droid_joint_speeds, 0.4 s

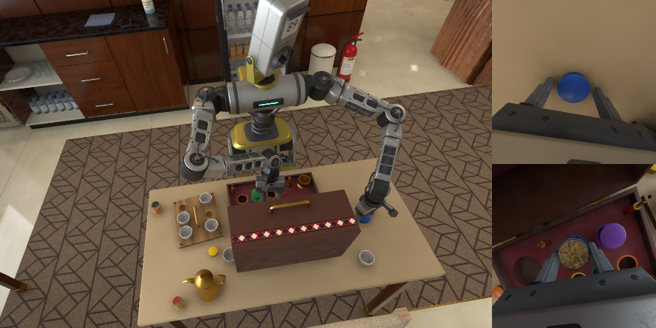R joints 86 17 -112 120 -124 82 120, 350 -38 107, 34 -6 -94, -17 -99 0, 55. L joints 64 60 -92 87 -103 65 51, 431 354 13, 0 0 -100, 34 -94 0, 76. Torso joints 451. Base. Camera 950 -186 1105, -64 6 -77, 16 99 -5

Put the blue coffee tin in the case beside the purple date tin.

[-0.06, -0.04, -0.13, -0.08, -0.11, -0.10, 0.04, 0.59, 0.01, 0.01, 0.00, 0.02, 0.00, 0.02, 0.00, 0.31, -0.008, 0.000, 0.000, 0.000]
